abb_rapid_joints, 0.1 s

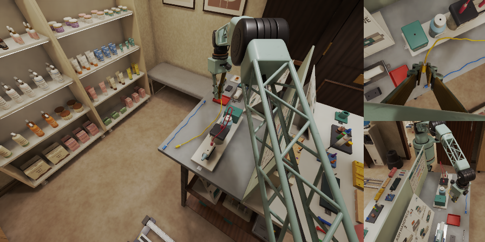R joints -34 67 48 -5 78 -21, 865 532 139, -13 -19 -97, -84 54 1, 13. Torso joints 260. Base. Camera 45 255 808, 55 38 -74, 57 -82 0
MoveAbsJ [-34.1,66.8,47.7,-4.9,77.9,-21.3], vmax, fine, tool0;
g_MoveTo 13.2;
Set_torso [259.7];
Set_base [0.0,0.0,0.0];

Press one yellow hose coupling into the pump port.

MoveAbsJ [-35.6,69.2,42.4,-9.5,85.7,-26.7], vmax, fine, tool0;
g_MoveTo 0.0;
Set_base [0.0,0.1,0.0];
